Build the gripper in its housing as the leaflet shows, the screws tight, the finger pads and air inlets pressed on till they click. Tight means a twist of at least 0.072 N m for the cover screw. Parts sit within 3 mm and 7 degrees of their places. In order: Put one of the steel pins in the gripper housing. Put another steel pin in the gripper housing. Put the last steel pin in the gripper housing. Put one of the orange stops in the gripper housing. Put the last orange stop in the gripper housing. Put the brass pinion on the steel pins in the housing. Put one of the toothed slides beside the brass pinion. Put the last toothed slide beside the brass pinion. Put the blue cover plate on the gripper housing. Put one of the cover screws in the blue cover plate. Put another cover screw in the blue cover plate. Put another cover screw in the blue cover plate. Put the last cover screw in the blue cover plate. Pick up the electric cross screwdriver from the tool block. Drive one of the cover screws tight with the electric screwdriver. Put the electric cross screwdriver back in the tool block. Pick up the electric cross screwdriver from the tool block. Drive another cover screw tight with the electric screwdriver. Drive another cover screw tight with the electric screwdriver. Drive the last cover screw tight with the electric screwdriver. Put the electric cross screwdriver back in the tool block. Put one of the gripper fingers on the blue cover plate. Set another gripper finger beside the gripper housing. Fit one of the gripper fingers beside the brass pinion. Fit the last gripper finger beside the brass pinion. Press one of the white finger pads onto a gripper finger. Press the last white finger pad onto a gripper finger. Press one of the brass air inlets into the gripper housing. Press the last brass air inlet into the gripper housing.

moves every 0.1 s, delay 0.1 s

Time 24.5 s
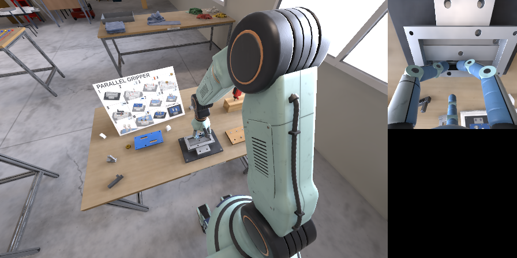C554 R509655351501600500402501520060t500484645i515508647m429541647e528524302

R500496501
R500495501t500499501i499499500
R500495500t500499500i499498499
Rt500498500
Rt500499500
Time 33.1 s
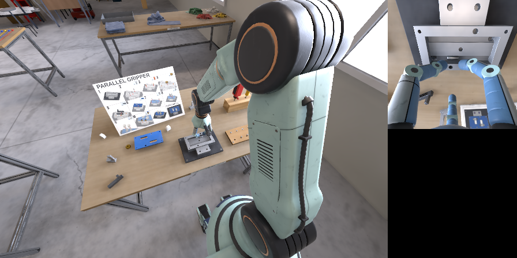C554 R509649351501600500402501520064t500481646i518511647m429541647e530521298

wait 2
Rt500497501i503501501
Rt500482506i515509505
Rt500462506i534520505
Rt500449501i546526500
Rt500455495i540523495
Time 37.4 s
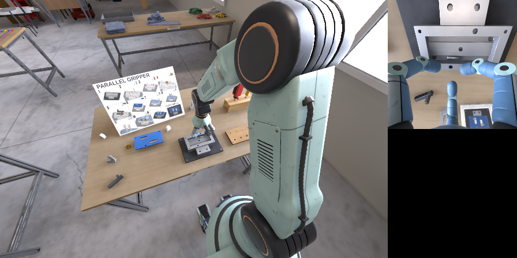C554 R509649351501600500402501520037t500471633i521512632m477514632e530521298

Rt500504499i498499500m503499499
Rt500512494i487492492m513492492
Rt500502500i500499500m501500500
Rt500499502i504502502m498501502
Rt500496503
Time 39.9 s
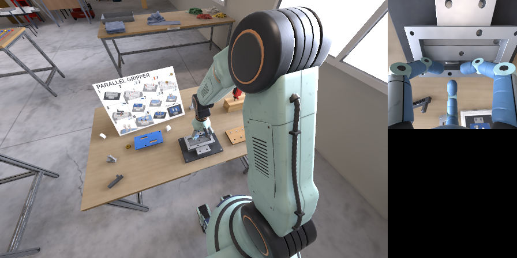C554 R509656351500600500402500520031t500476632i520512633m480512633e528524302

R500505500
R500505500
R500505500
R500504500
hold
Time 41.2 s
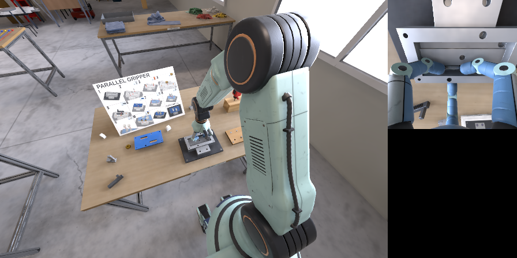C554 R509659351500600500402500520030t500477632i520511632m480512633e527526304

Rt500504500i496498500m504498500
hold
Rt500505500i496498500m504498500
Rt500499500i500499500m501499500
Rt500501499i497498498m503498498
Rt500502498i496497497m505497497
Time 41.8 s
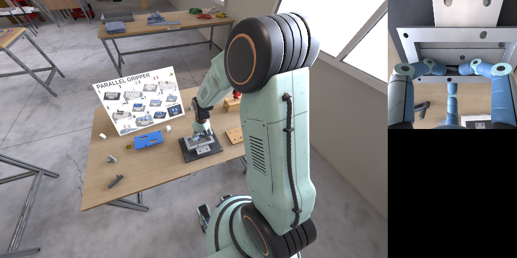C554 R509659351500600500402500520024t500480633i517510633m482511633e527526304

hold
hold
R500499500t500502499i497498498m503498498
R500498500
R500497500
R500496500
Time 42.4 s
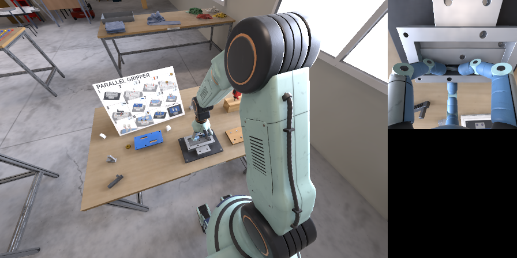C554 R509659351500600500402500520024t500480632i517510632m483510633e528526303

hold
Ri498499499
hold
Rt500501500i498500500m504498498
hold
Rt500499500i500501500m502499499
Rt500497501i503502501m499501500
Rt500495501i505504501m497502500
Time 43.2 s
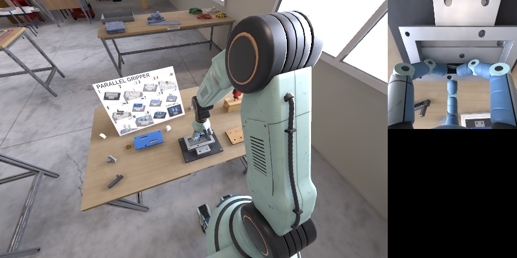C554 R509658351500600500402500520020t500482632i515508631m483510632e528525303

Ri505504502
R500499500i504502501m497501500
Rm499501500
Ri501500500
hold
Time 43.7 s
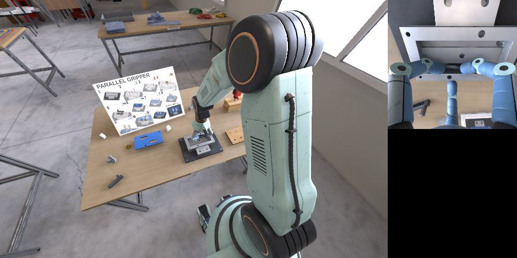C554 R509658351500600500402500520031t500477633i521512633m480512633e528525303

R500495500
R500490500
R500487500
R500486500
R500487500
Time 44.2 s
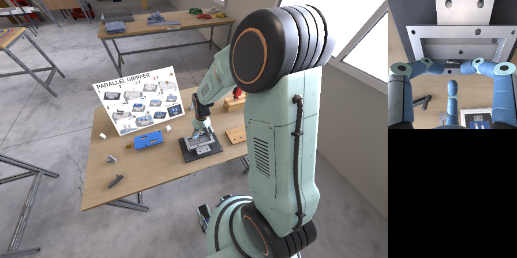C554 R509653351500600500402500520031t500477633i521512633m480512633e529523301

R500489500
R500494500
hold
hold
hold
Rt500505504i489494503m497501506
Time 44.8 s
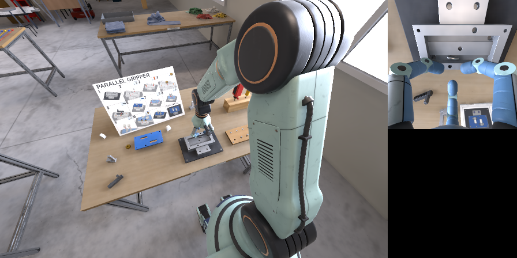C554 R509649351500600500402500520031t500477633i521512633m480512633e530521298

Rm484509507
Rt500504504i490494503m483510507
Rt500501502i497499504m482510505
Rt500499502i502501506m487507504
Ri504502507m490505504
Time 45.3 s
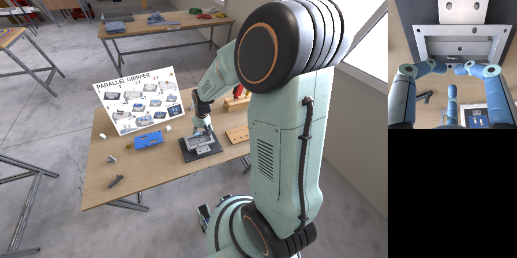C554 R509650351500600500402500520035t500481637i511506638m462522641e530521298

Ri505503506m492505503
Rt500500501i505503505m492505503
Rt500498503m492505502
Rt500492507
Rt500492507
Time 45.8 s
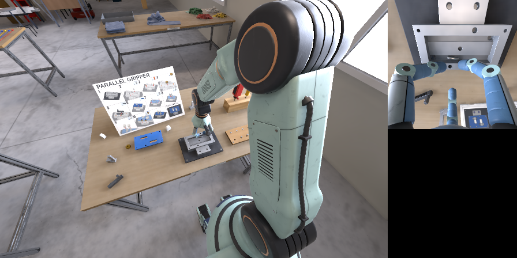C554 R509650351500600500402500520053t500478642i518510646m448530646e530521298

hold
R501500500
R503503501t500499500
R506506503
R505508503
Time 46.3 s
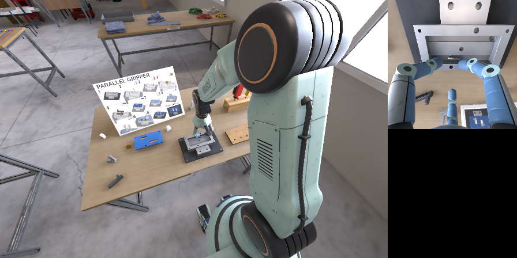C554 R510651352500600500402500520058t500472647i518510646m447531646e530522299

R503508502500500499500
R501506500
R500504500
R500504500
R500503500
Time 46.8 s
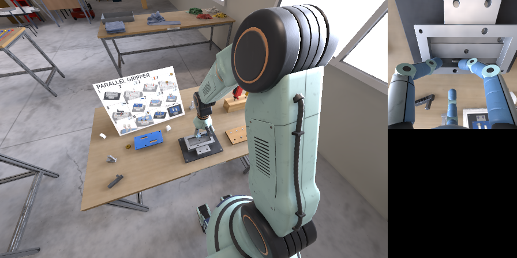C554 R511654352501600500402501520058t500472646i518510646m447531646e529523301

R500502500
hold
hold
Ri501501501
hold
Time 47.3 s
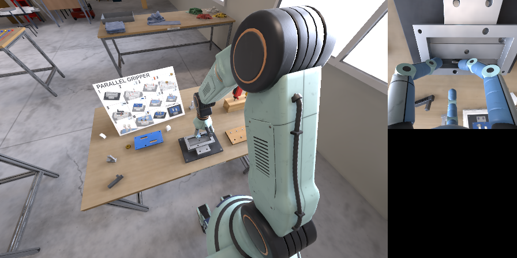C554 R511654352501600500402501520058t500472646i518510646m447531646e529524301

hold
R500501500i502501502
R500502500
Ri503501502
Ri504502502
hold
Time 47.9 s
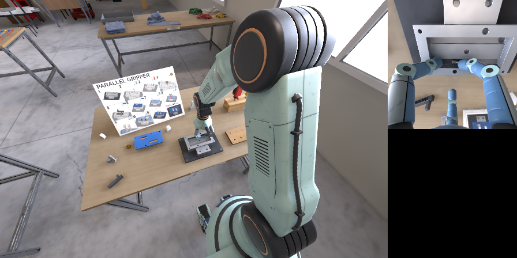C554 R511654352501600500402501520057t500472646i517510647m447531646e529524302

Ri505502501
Ri506502501
R500502499
R501502498i506503502
R501502498i505503502
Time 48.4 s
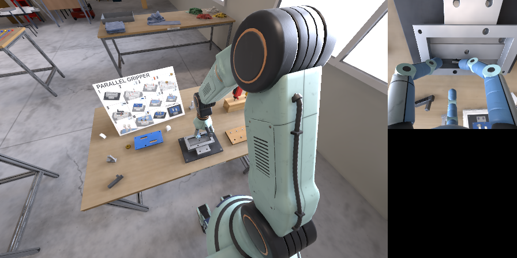C554 R511654352501600500402501520059t500472646i520511646m447531646e529524301

R501502498i503503502
R500502498i501502503
R500502498i499501503
R500501499i497499500
Ri495497497
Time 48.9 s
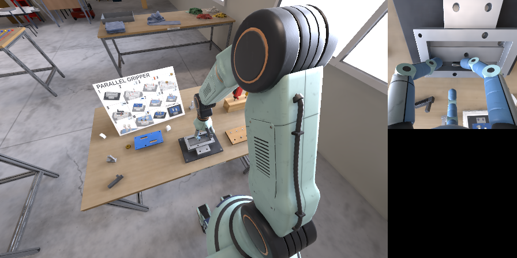C554 R511655351501600500402501520060t500472646i521513649m447531646e529524301

Ri493495495
Ri495496496
R500500500i499499498
R500499500i502501501
R499496500i503502502
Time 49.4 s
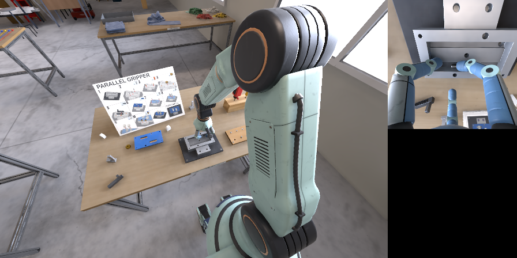C554 R512655351501600500402501520055t500472646i515508644m447531646e529524301

R497492500
R494492501
R492494502
R494497501
hold
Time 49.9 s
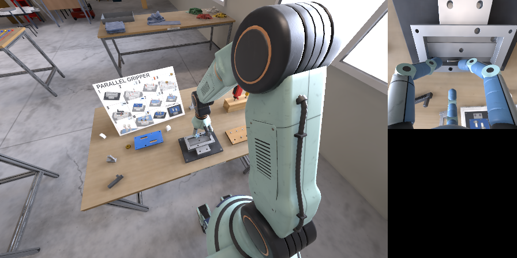C554 R509652351501600500402501520057t500472646i518510646m447531646e529523300

hold
R500500500
Rt500492497i511507498m506497500
Rt500495492i510506486m511494500
Rt500498487m511493500
Rt500503489i503502490m511493500
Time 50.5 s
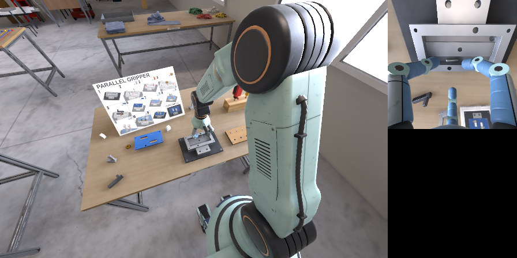C554 R509652351501600500402501520059t500467639i525514636m455526646e529523299

Rt500505494i500500497m510494495
Rt500504498i496498500m511494492
Rm512493487
Rt500502500i497498500m510494490
Rt500502500m509495494
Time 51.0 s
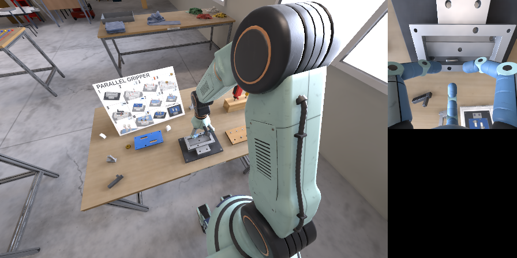C554 R509652351501600500402501520043t500472633i523513633m471517636e529523299

Rt500499502i491495495m506496499
Rt500495501i499500500m504498500
Rt500498499
Rt500503498i504502502
Rt500505499
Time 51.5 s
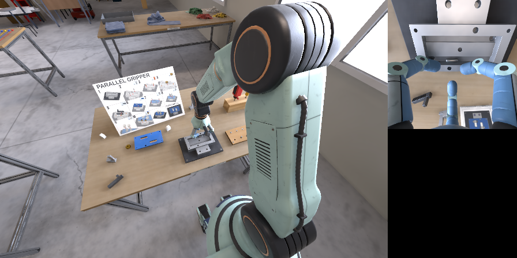C554 R509652351501600500402501520036t500471633i521512633m478513633e529523299

hold
hold
R500503500m501499499
R500506500t500503498i495497497m505497497
R500508500t500500499i499500500m501499500
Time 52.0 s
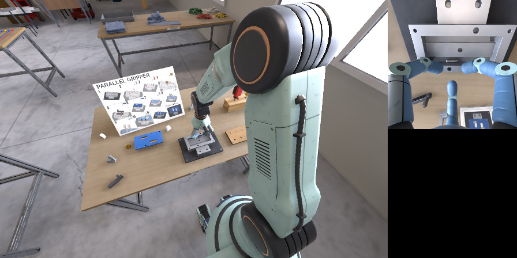C554 R509652351501600500402501520034t500475633i522513633m479512633e529523300

R500507500t500504498i494496497m506496497
R500504500t500499501i501501501m499500501
Rt500503499i496497498m505497498
Rt500499502i502501502m497502502
Rt500500501
hold
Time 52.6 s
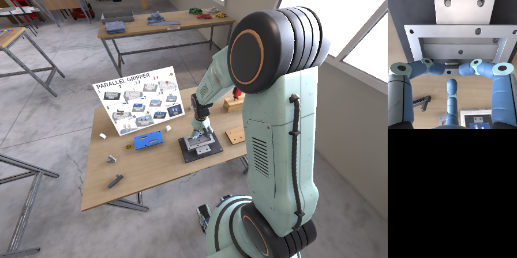C554 R509655351501600500402501520025t500478631i517510631m483509631e528524301

hold
R500502500500499501500i501501500
R500505500500498501500
R500505500
R500504500500499500500
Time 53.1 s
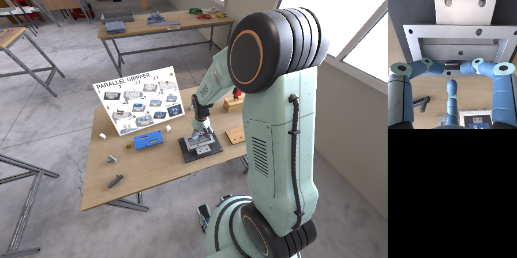C554 R509656351500600500402500518030t500477633i520512633m480512633e528525302

R500504500
R500504500
R500504500
R500504500
R500504500
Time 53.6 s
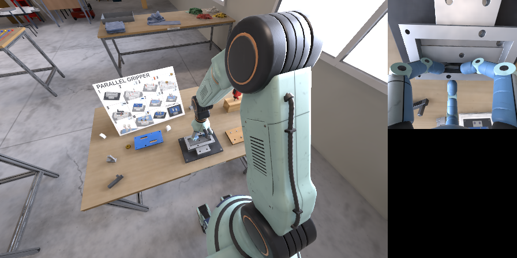C554 R509658351500600500401500517030t500477633i520512633m480512633e527526304

R500504500
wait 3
R500502500t500499501
hold
hold
Rt500501500i499499500m502499499
Rt500503499i496498498m505497497
Rt500504499i495497498m506497497
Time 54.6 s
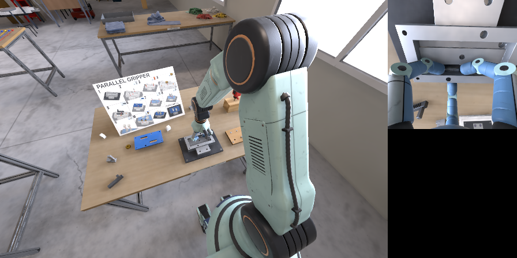C554 R509659351500600500401500517030t500477632i520512632m480511633e527526304

Rt500503499
R500501500t500503499m504498498
Ri497498499
hold
Rm503498499
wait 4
R500500500
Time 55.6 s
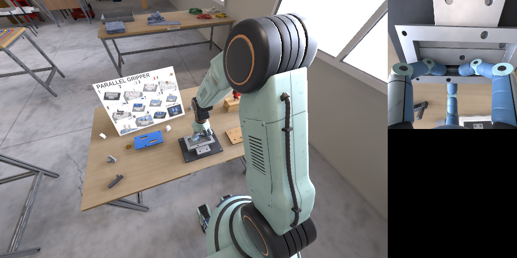C554 R509660351500600500401500517023t500480631i517510631m483510631e527526304

R500499500
R500498500
R500496500
R500496500
R500497500t500502499i498498499m503499498
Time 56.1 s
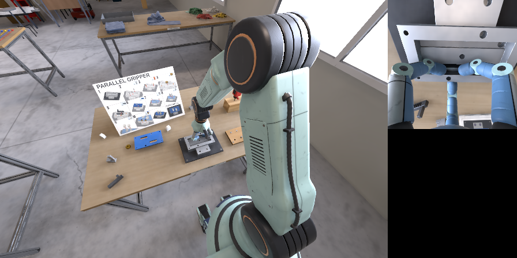C554 R509658351500600500401500517023t500480631i517510631m483509632e527526304

Rt500500501i500500501m501499500
Ri502501502m501500500
hold
Rm501500500
Ri501501500
R500499500t500499500i501501500m499500500
Rt500497500i502502500m498501500
Rt500496500i503502500m497502500
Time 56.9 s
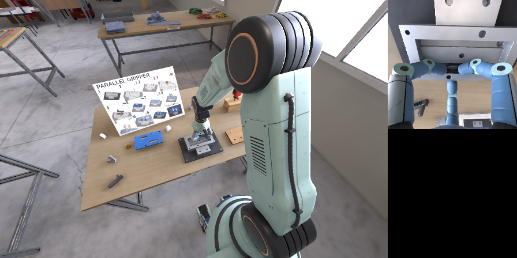C554 R509658351500600500402500517024t500480632i518510632m482510633e528525303

hold
hold
hold
R500495500
R500490500
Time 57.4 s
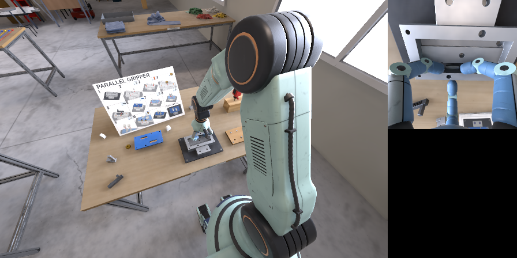C554 R509657351500600500401500517031t500477632i520512632m480512633e528525303

R500488500
R500487500
R500488500
R500490500
R500494500
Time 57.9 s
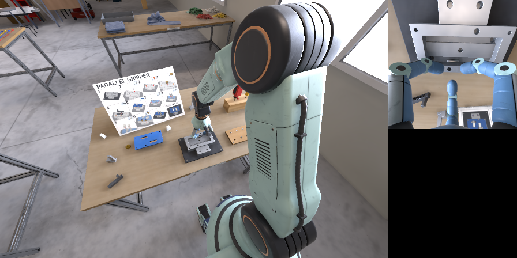C554 R509651351500600500401500517031t500477632i520512632m480512633e529522299

hold
hold
hold
Rt500513504i496498505m497502506
Rm485508507
Rt500511504i497499505m485509507
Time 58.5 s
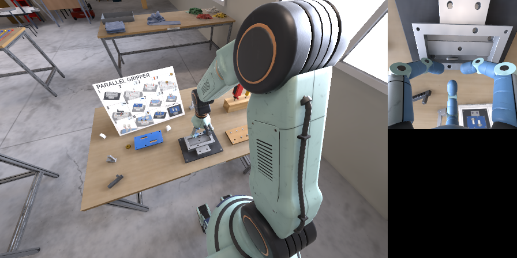C554 R509650351500600500401500517030t500478633i520512633m479512634e529522298

Rt500504503i502501506m484509506
Ri505502506m489507504
Rt500500502i506503506m491505504
Rt500499501i506503505m492505503
Rt500499501i504503504m492504503
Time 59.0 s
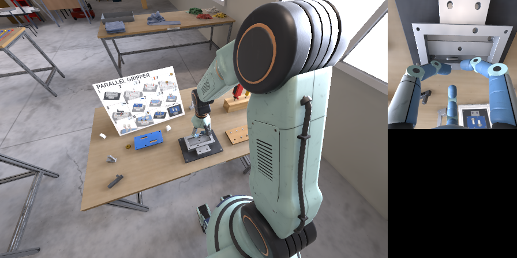C554 R509650351500600500401500517041t500489639i523513644m458524644e529522298

Rt500495504
Rt500492507
hold
hold
R496502498500501500500
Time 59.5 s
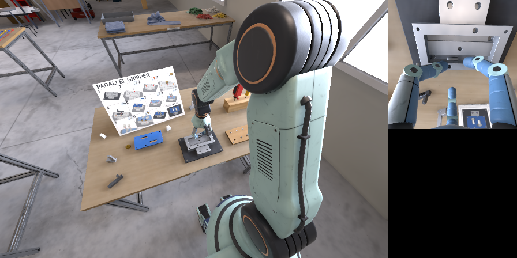C554 R509650351500600500401500517054t500481646i526515647m451528646e529522298

R492505496500502500500
R492507496500502500500
R495507497
R498506499
R499506500
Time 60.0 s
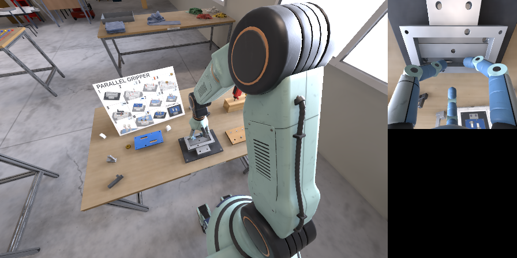C554 R506653350500600500402500520054t500481647i526515647m451528646e528523299

R500504500
R500503500
hold
hold
hold
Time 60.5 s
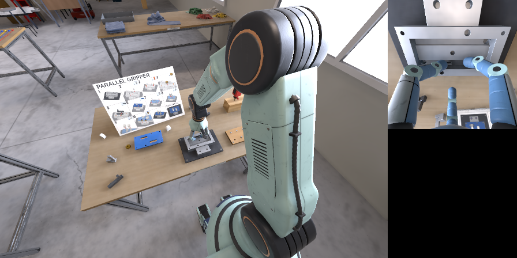C554 R505654350500600500402500520054t500481647i526515647m451528646e527524300

R499500500
R499499500
R498499500
R498500501
R499502501
hold
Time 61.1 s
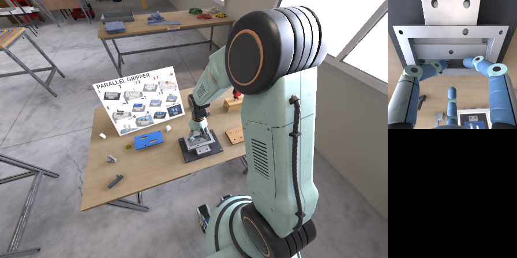C554 R505654350500600500402500520054t500481647i526515647m451528646e527524301

R500502500
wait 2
Rt500499501
R500501499
R500501498t500498501
R500502498
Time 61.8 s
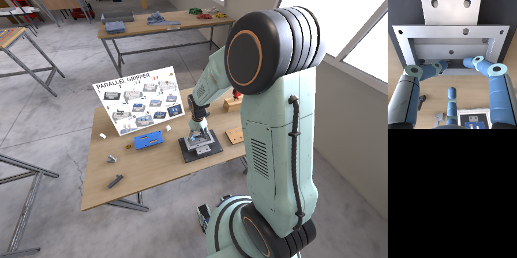C554 R505654350500600500402500520054t500481647i526515647m451528646e527524300

Rt500498501
Rt500498501
hold
hold
R500500501t500499500
R500499501
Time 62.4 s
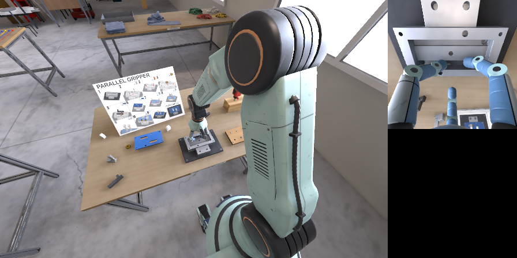C554 R505654349500600500402500520054t500480647i526515647m451528646e527524300

R499499501
R499500501t500501500
R500502501
R500502501
R500502500t500501500
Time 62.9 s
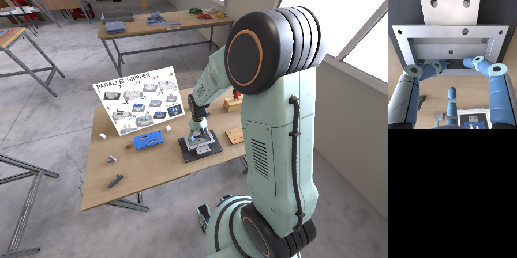C554 R505654350500600500402500520054t500481647i526515647m451528646e527524301

R500502499
R500502498
R500502498
R501502498t500499500
R501501498t500498500
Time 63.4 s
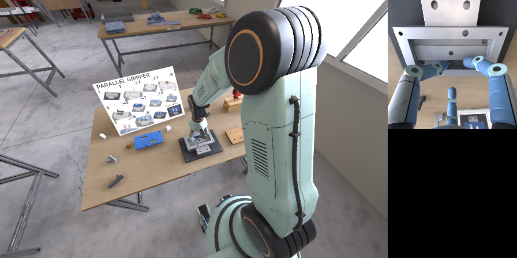C554 R505654349500600500402500520053t500482646i526515647m451528646e527524300

R500501498t500496501
Rt500496501
Rt500496502
Rt500500501
Rt500502500
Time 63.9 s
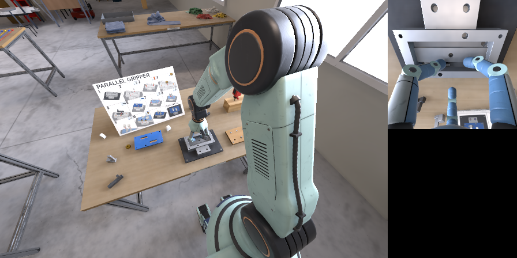C554 R505655349500600500402500520056t500478648i526515647m451528646e527524300

Rt500503499
R500498501
R499497502
R499499502
R499501502
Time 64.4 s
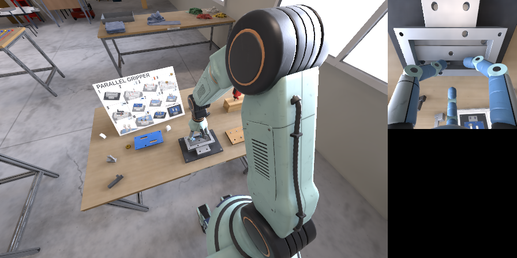C554 R505654349500600500402500520054t500480647i526515647m451528646e527523300

R500502502
R500502501
R500502499
hold
R500502499
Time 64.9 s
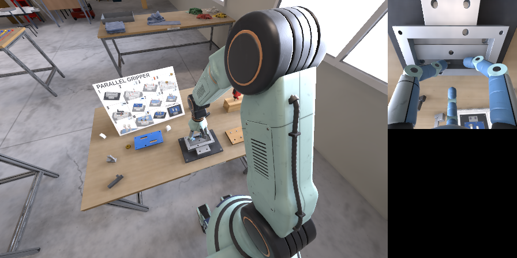C554 R505654350500600500402500520054t500481646i526515647m451528646e527524300

R501502498
Rt500499501
hold
Rt500497502
Rt500496502
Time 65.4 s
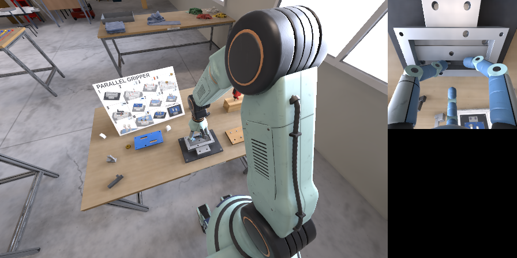C554 R505654349500600500402500520054t500482646i526515647m451528646e527524300

hold
R500502499t500495502
R500502498t500495502
R500502497t500494501
R501502498t500495501
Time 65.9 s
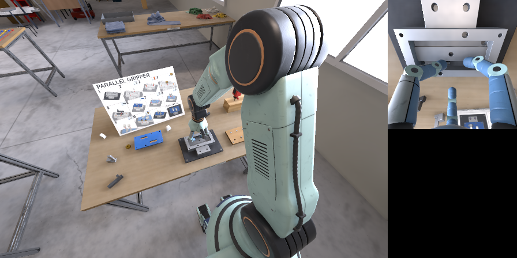C554 R505654349500600500402500520055t500480647i526515647m451528646e527523300

Rt500496500
Rt500502499
Rt500504499
Rt500504499
hold
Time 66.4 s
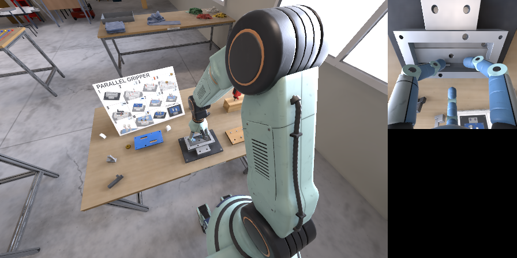C554 R505655348500600500402500520055t500479647i526515647m451528646e527523300

hold
R500499500t500501500
R500497500
R503495502
R505494505500499500500
